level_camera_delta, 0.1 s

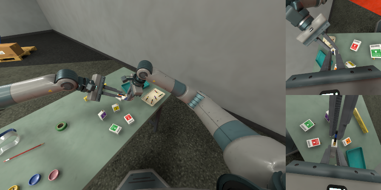R -98 468 438, -41 90 16, -23 -27 93, 21. L -142 411 410, 64 68 36, -18 59 -79, 16. Camera 611, 0 71 70, 100 0 0

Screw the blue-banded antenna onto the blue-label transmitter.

R500500500500500500480 L500500500485484491484
